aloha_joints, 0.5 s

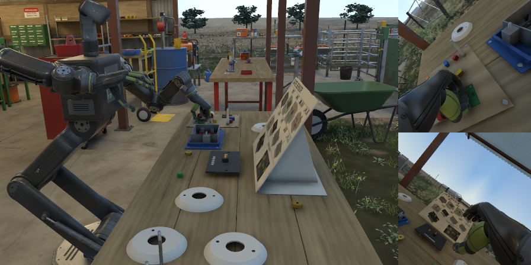R joints 56 140 -67 135 -136 -20 -120, 329 -400 246, 67 19 -71, 69 18 70, 70, tips 15 5 125, 21 89 126, 4 89 125, -12 90 122, -27 91 108. L joints 29 41 -25 125 36 -99 42, 437 224 -1, -10 -2 -99, -99 -2 10, 0, tips 18 -37 106, 20 -52 107, 6 -44 65, -9 -41 58, -21 -40 53. Torso joints 308. Base. Camera 636 -1460 460, -12 95 -29, 99 12 -3
[0.502, 0.724, -0.445, 2.176, 0.630, -1.726, 0.740, 0.00, 0.018, -0.037, 0.106, 0.020, -0.052, 0.107, 0.006, -0.044, 0.065, -0.009, -0.041, 0.058, -0.021, -0.040, 0.053, 0.978, 2.447, -1.178, 2.355, -2.376, -0.354, -2.090, 0.72, 0.015, 0.005, 0.125, 0.021, 0.089, 0.126, 0.004, 0.089, 0.125, -0.012, 0.090, 0.122, -0.027, 0.091, 0.108, 0.308, 0.000, 0.000, 0.000]

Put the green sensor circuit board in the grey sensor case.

[0.793, 0.748, -0.565, 2.199, 0.799, -1.863, 0.873, 0.00, 0.018, -0.042, 0.104, 0.020, -0.048, 0.105, 0.006, -0.045, 0.063, -0.010, -0.042, 0.056, -0.021, -0.040, 0.052, 0.976, 2.447, -1.176, 2.354, -2.376, -0.354, -2.089, 0.72, 0.015, 0.005, 0.124, 0.021, 0.089, 0.126, 0.004, 0.089, 0.125, -0.012, 0.090, 0.122, -0.028, 0.092, 0.108, 0.308, 0.000, 0.000, 0.000]
